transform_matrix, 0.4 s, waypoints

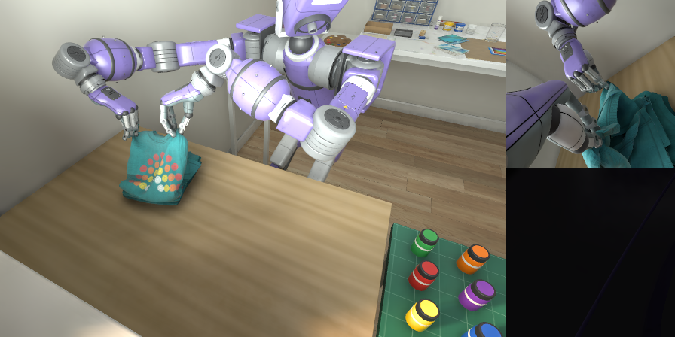R 582 -270 935, 9 7 -99, -36 93 3, 0, tips 13 46 124, 23 56 127, 3 44 123, -13 46 122. L 526 -129 972, 30 -1 -95, -57 80 -19, 0, tips 16 -36 125, 22 -50 126, 9 -51 127, -13 -47 122. Base. Camera 897 420 1404, -58 -45 -67, -61 79 -1
right matrix: -0.930 -0.356 0.086 0.582 -0.352 0.934 0.065 -0.270 -0.103 0.031 -0.994 0.935; gripper: 0.000; thumb: 0.013 0.046 0.124; index: 0.023 0.056 0.127; middle: 0.003 0.044 0.123; ring: -0.013 0.046 0.122
left matrix: -0.764 -0.569 0.303 0.526 -0.599 0.801 -0.006 -0.129 -0.239 -0.186 -0.953 0.972; gripper: 0.000; thumb: 0.016 -0.036 0.125; index: 0.022 -0.050 0.126; middle: 0.009 -0.051 0.127; ring: -0.013 -0.047 0.122
base: 0.000 0.000 0.000

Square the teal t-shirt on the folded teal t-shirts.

right matrix: -0.928 -0.364 0.081 0.578 -0.359 0.931 0.072 -0.274 -0.101 0.038 -0.994 0.932; thumb: 0.019 0.077 0.107; index: 0.019 0.030 0.116; middle: 0.005 0.040 0.120
left matrix: -0.747 -0.551 0.372 0.529 -0.622 0.777 -0.098 -0.142 -0.235 -0.305 -0.923 0.974; thumb: 0.020 -0.075 0.106; index: 0.018 -0.028 0.114; middle: 0.006 -0.037 0.119
